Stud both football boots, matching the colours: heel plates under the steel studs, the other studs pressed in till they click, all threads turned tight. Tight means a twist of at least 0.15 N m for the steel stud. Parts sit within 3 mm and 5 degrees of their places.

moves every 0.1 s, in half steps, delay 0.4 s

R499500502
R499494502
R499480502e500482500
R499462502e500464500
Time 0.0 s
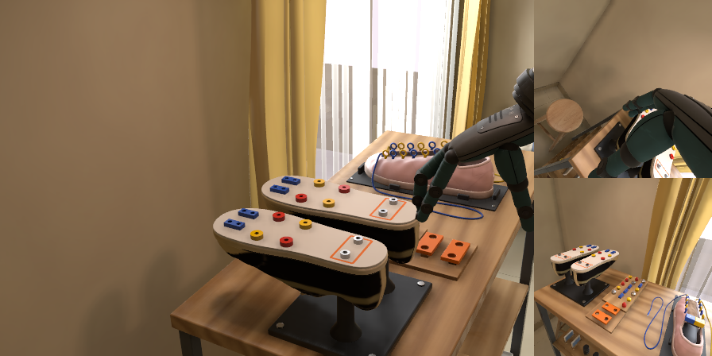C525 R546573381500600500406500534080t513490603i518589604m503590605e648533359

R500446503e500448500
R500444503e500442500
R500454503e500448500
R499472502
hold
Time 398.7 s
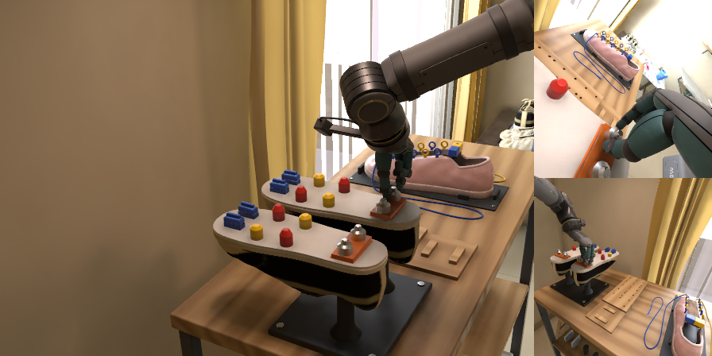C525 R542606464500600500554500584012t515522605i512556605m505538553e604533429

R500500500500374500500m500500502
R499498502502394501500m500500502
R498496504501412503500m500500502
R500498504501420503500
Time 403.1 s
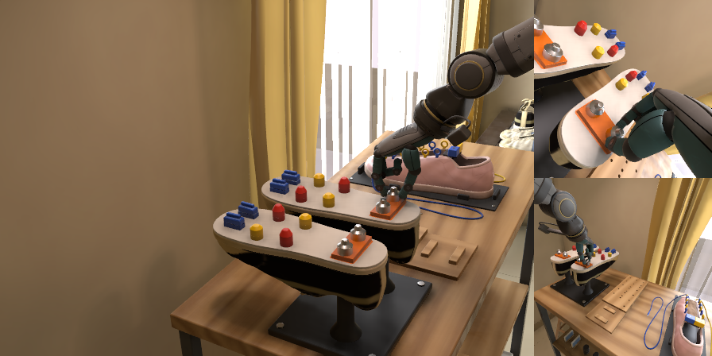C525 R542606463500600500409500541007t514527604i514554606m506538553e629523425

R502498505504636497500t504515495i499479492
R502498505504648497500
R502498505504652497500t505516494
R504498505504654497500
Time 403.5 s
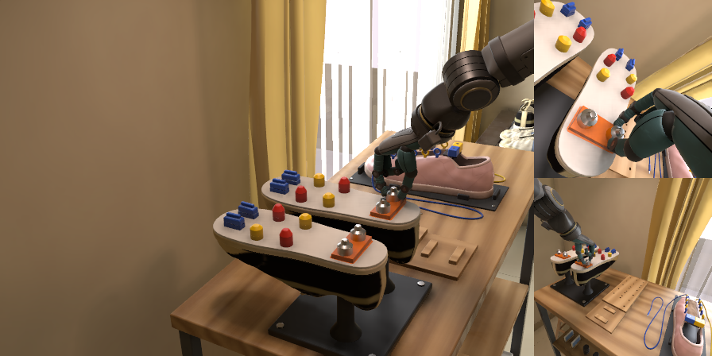C525 R542606463500600498436501577006t511527604i517554606m506538552e628523424

R504498502503652499500
R504498500503648499500t500515495i503485495
R503498499501616498500t500506499i501495499
R503498499501570498500t499500500i500501500
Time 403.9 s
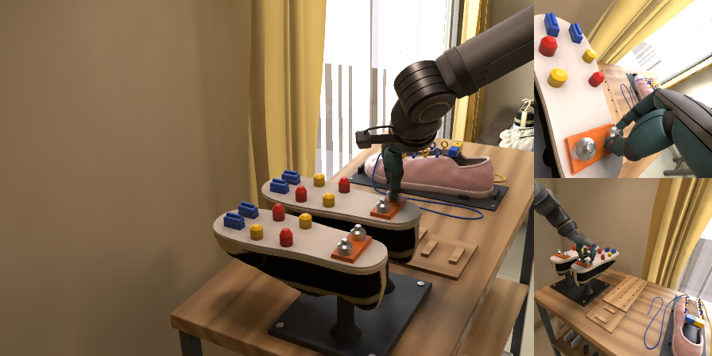C525 R542606463499600499508501600007t516525604i513553605m506538552e616526426

R502498501501496498500t500499500i499501500e502498505
R502500501500428500500t500499500i499502500e547464493
R502500501500378500500t501498500i500502500
R502498501500354500500t500496500i500505500m500500501
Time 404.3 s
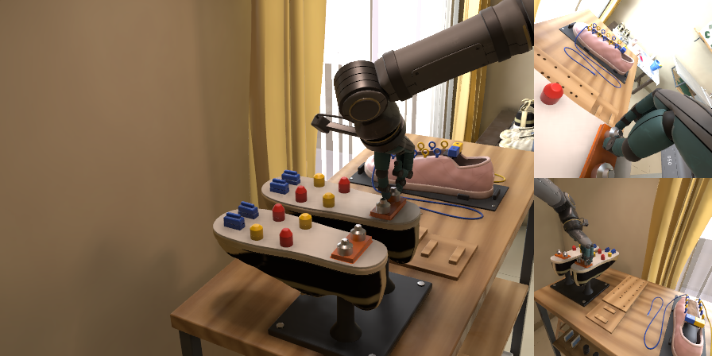C525 R542606464500600500574500567009t516524605i513553606m506538552e600536430

R503498499500348500500t498495500m500499504
R503498499501346498500t497497500m500499505
R503500499500350500500m500500505
R501500498500354500500t498500500m500500505
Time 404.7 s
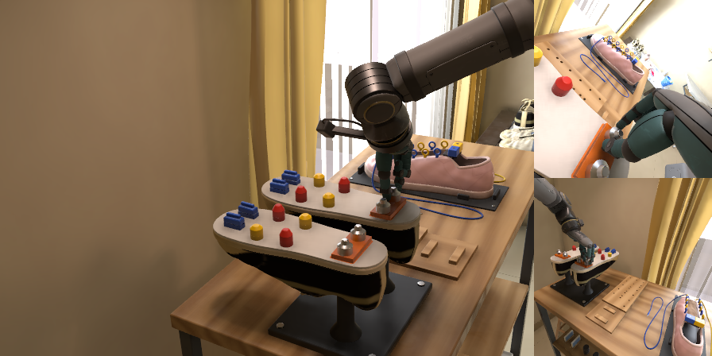C525 R542606464500600500548500588012t516522605i513556606m506538552e603533430

R500498500500372500500m500500502
R499496502501392503500m500500502
R498496504501410503500m499500502
R500498504501420503500
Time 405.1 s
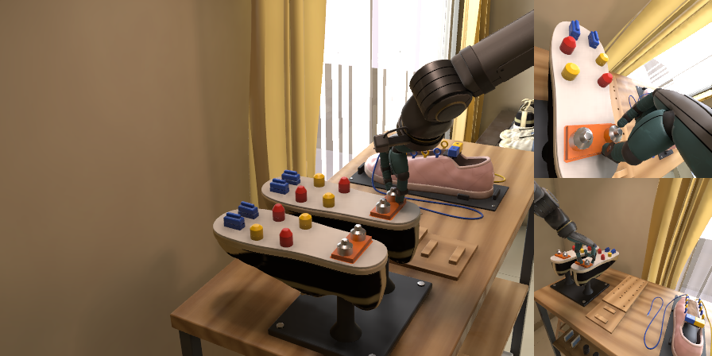C525 R543606463501600500468501595017t514518605i512560606m506537558e620525426

R500498504502424501500
R500498504502424501500m500500501
R498498504502424501500
R496498503499422502500
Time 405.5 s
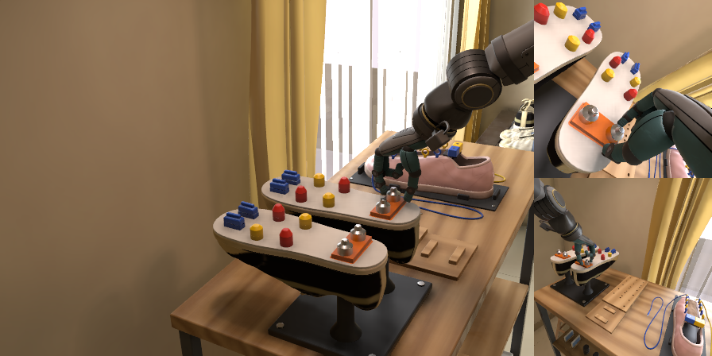C525 R543606463501600499420501561017t513518605i513560606m505537560e629523424

R496498503499408502500m500500501
R497498501499384502500
R497498501499364502500
R497498501499350502500
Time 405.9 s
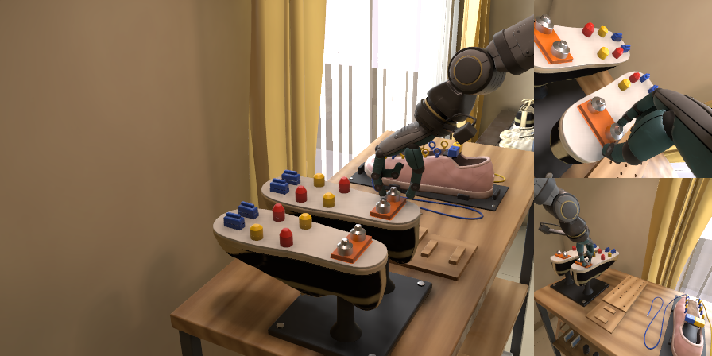C525 R543606463501600500403501525017t513519605i513560606m505537561e629523425

R499500502499346502500
R499500502499346502500t500502500i500498500
R502500501500346500500t500506500i500493500
R502500501498348499500
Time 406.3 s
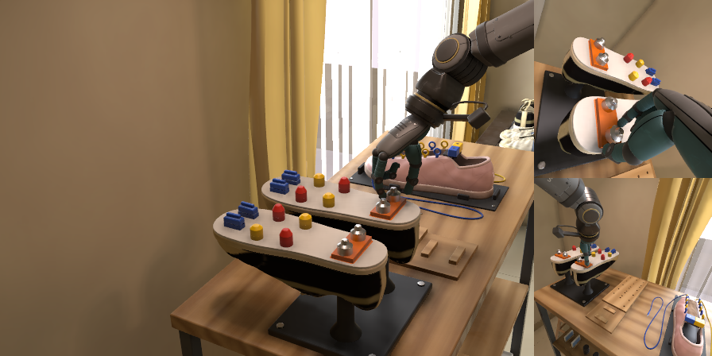C525 R543606463501600500406501465017t513519605i513560606m505537562e624525433

R504500502498376499500t500506500i500493500
R503500504498422499500t500505500
Rt500505499i501493498
Rt500511496i502485495m500500498
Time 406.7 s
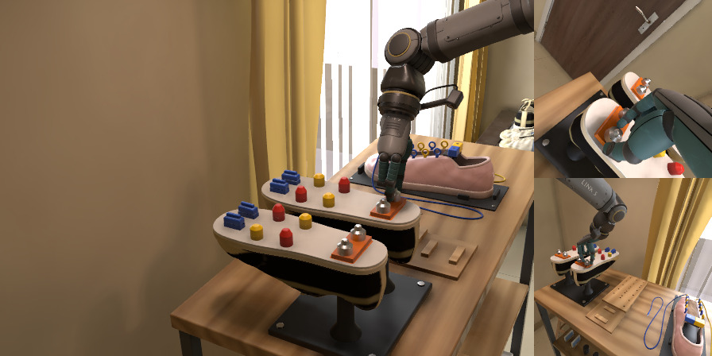C525 R542606463500600501464501407013t513521605i513557606m505537562e613534447

Rt501515494i504480492m500500497
Rt500509497i502487496
R501498503500502500500t500514495i503482494m500500497
R501498503500516500500t502525489i504473487
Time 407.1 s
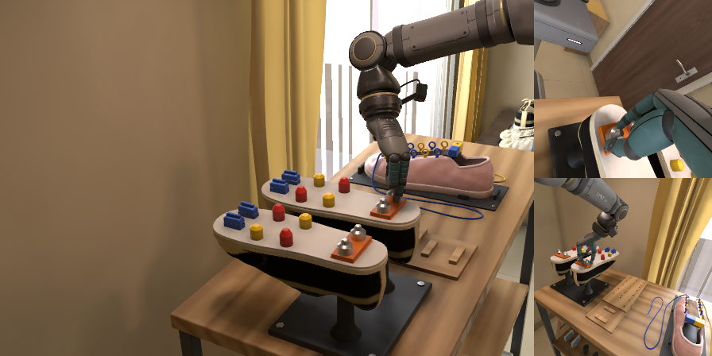C525 R542606463500600500507500400008t513525605i512555606m505537562e604543453

R501498503500534500500t505536480i508463477m500500497
R499498502500560500500t506539477i509460473
R500498500500584500500m500500497
R500498500502610501500
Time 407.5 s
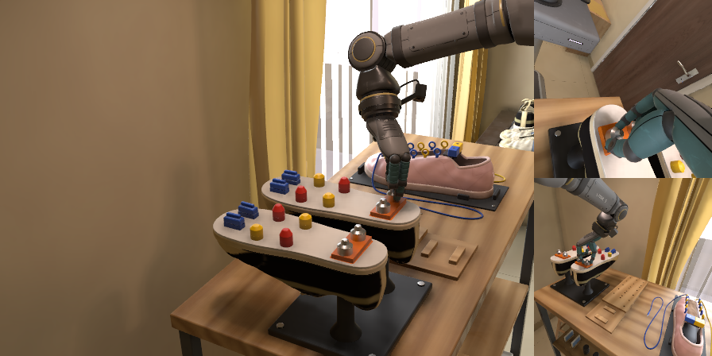C525 R542606463500600500507500400007t513525604i513553606m505537559e604543453

R500498500502630501500t504534481i508463477m500500498
R499498502500644500500t504533482i508464478m500500498
R501498503500642500500t503528487i506469484m500500498
R500498504500618500500t503532484i507466481
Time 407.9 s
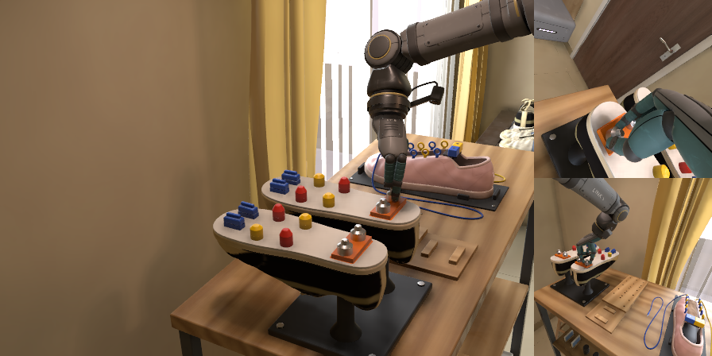C525 R543606463500600500476500403006t513527604i513553605m505537556e608539451

R502498505500590500500t504535480i508463477m500501499
R502498505500568500500t505538477i509460473
R502498505500556500500
R500498504502554501500
